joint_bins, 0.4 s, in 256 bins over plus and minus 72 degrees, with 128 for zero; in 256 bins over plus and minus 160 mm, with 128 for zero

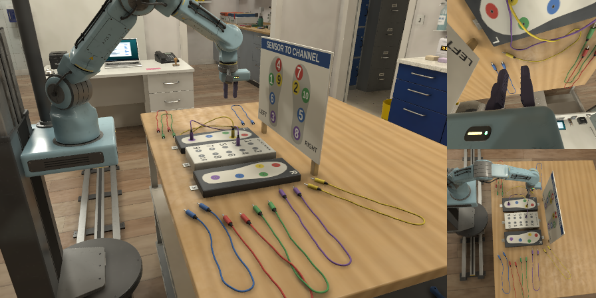R joints 38 40 43 94 -43 66 -93, 590 -84 163, 1 9 -100, -100 6 0, 23. Torso joints 515. Base. Camera 205 -1211 480, 28 87 -41, 95 -31 0

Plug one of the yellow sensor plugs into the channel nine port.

111 128 120 131 110 126 130 80 128 128 128 128
